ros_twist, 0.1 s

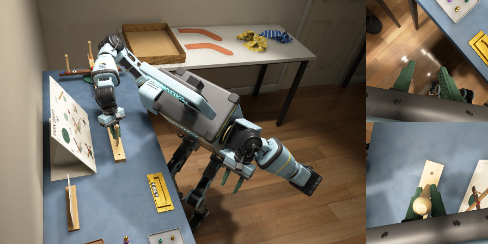R 430 -215 118, 2 30 -95, 100 -8 -1, 13. L 385 349 192, 34 0 -94, 0 -100 0, 44. Base. Camera 1159 565 1147, -65 -39 -65, -60 79 12

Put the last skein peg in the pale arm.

right_twist: {linear: {x: -0.127, y: -0.194, z: 0.024}, angular: {x: 0.00, y: 0.00, z: 0.00}}
right_gripper: {position: 0.000}
left_twist: {linear: {x: 0.000, y: 0.000, z: 0.000}, angular: {x: 0.00, y: 0.00, z: 0.00}}
left_gripper: {position: 0.044}
cmd_vel: {linear: {x: 0.000, y: 0.000}, angular: {z: 0.00}}
